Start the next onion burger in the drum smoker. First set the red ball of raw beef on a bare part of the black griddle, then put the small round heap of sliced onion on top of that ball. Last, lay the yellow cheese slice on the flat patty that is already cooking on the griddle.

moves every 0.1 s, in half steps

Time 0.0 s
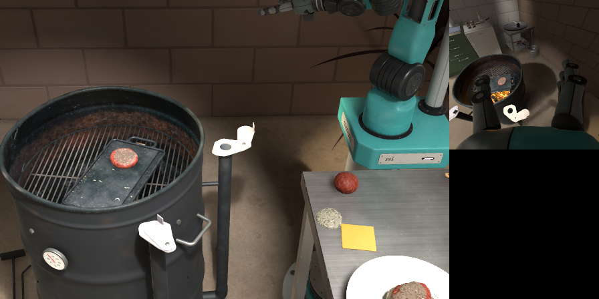C539 R537666617415529544546501589106t500436622i519562623m500562623r481562623

hold
R503504486501498497500t500503500i500496500m500496500r500496500
R510508464501494494500t500507500i500493500m500493500r500493500
R513510441503492491500t500510500i500490500m500490500r500490500
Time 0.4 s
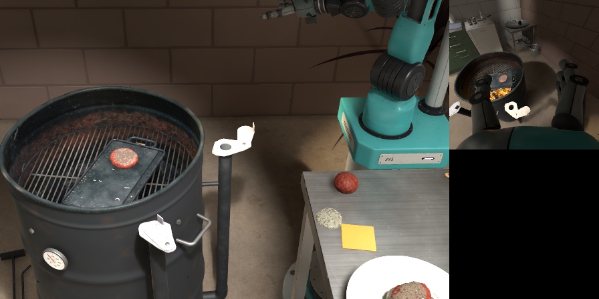C539 R538667612415531542544499590101t500441622i519557624m500557624r481557624

R514512423504490488500t500511499i500490499m500490499r500490499
R519518410503488486500t500505501i500499500m500499500r500499500
R528526406503486486500t500514502i500494501m500494501r500494501
R535538404505486487500t500497500i500498500m500498500r500498500
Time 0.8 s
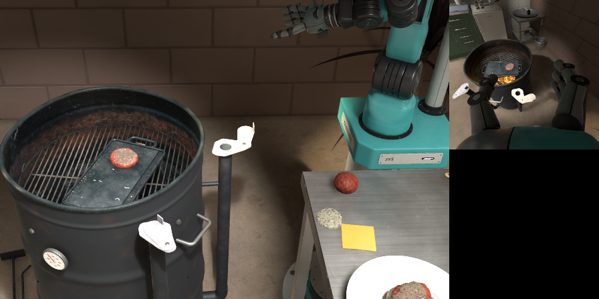C539 R543672593415539535535493594084t500451624i519550624m500550624r481550624

R538546409505488487500t500500499
R543552413504488488500t500499498
R547556415503486486500t500512500i500494500m500494500r500494500
R547558420503486486500t500499499i500500499m500500499r500500499
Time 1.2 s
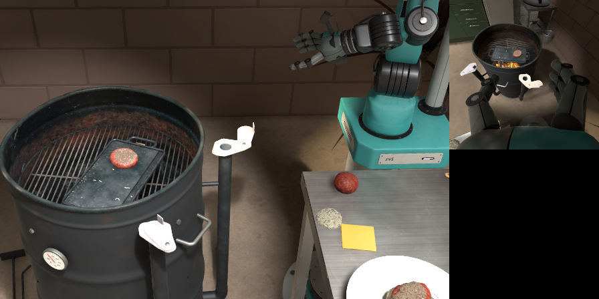C539 R553683574415546528525487596077t500454623i519546623m500546623r481546623

R548560422504488488500t500503500i500498500m500498500r500498500
R550564423504488488500t500496499i500503500m500503500r500503500
R549564426504486488500
R550568428505486487500
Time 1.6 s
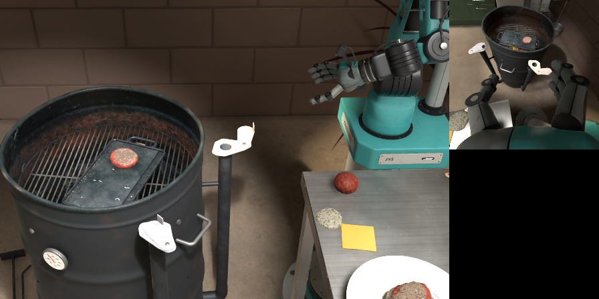C539 R562695559417551522515483597081t500451622i519547623m500547623r481547623

R550568430505486487500
R552572434505486487500
R552574438504486488500
R552578445505486487500
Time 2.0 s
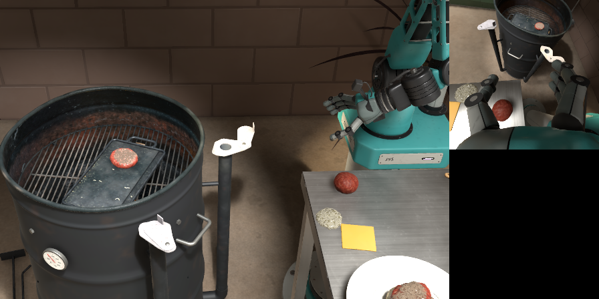C539 R575713543420558516502477597083t500450622i519548623m500548623r481548623

R554580454505484487500
R552580463505484487500
R545576474504484488500
R540566480504486488500
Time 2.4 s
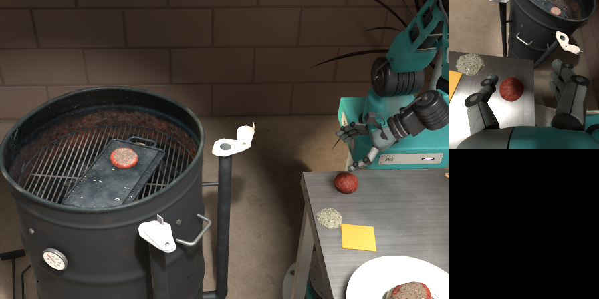C539 R585730536424564509489473596083t500450622i519548623m500548623r481548623

R532550483503490491500
R520530487503494493500
R508512494
hold
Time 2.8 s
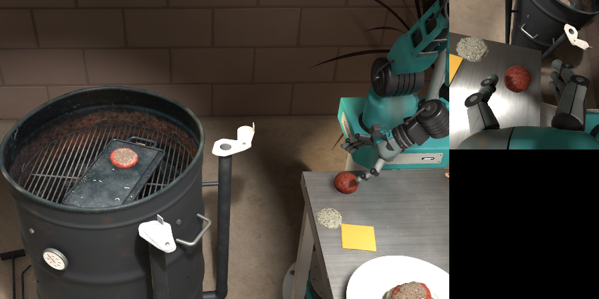C539 R589735534426567507484472595083t500450622i519548623m500548623r481548623

hold
R497502499
R496518501
R493534500
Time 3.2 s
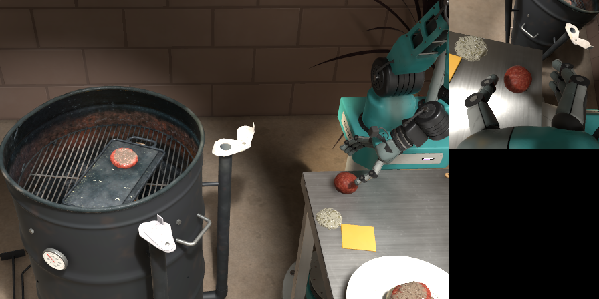C539 R588738534426567507484472595083t500450622i519548623m500548623r481548623

R490544499
R490548499
R493542500
R496532501
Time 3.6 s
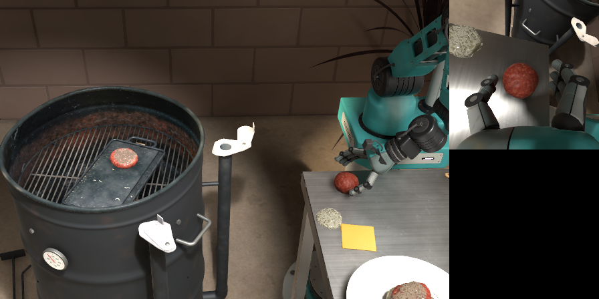C539 R587746534426567507484472595083t500450622i519548623m500548623r481548623

R496524501
R496516501
R497508499
hold
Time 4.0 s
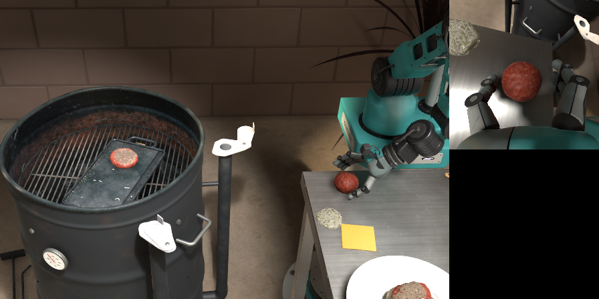C539 R586750534426567507484472595083t500450622i519548623m500548623r481548623

hold
hold
Rt500506500i500497500m500497500r500497500
Rt500509500i500494500m500494500r500494500
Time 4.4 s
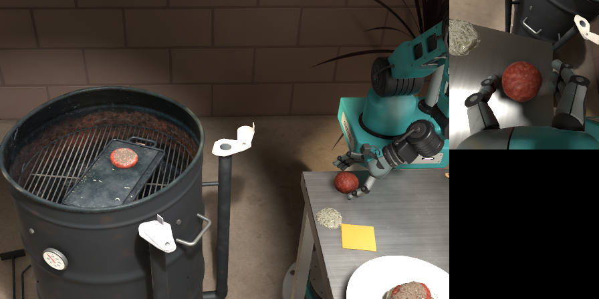C539 R586750534426567507484472595082t500451622i519548623m500548623r481548623

Rt500512500i500491500m500491500r500491500
Ri500489500m500489500r500489500
Rt500506500i500489500m500489500r500489500
Rt500505500i500495500m500495500r500495500
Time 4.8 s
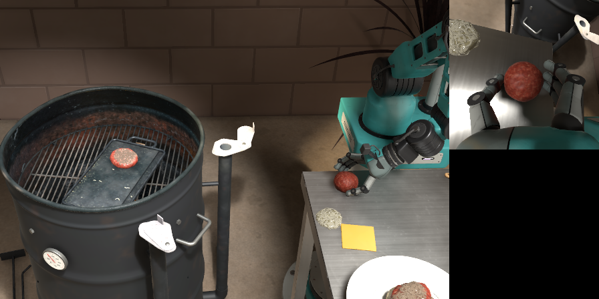C539 R586750534426567507484472595060t500461622i519535623m500535623r481535623

Rt500505500i500495500m500495500r500495500
Rt500507500i500496500m500495500r500495500
Rt500500499i500497500m500497500r500497500
Rt500505499i500495499m500494499r500494499
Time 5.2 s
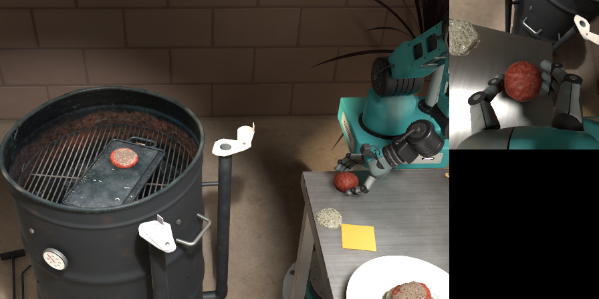C539 R586750534426567507484472595058t500462622i519531623m500534624r481534623

Rt500509499i500494499m500492499r500492499
hold
Rt500509499i500495499m500492499r500493499
Rt500509499i500496500m500492499r500492499
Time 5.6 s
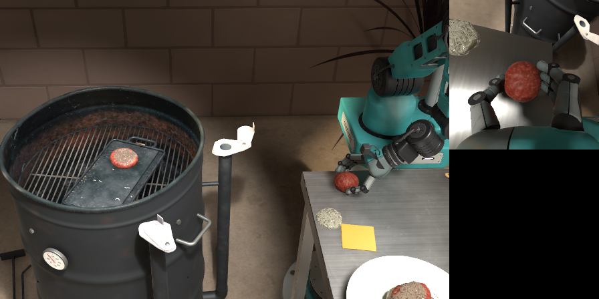C539 R586750534426567507484472595052t500465621i519525622m500532623r481531623

Rt500509499m500492499
Rt500509499i500498500m500492499
Rt500509499i500498500m500491499r500492499
R497494499t500508499
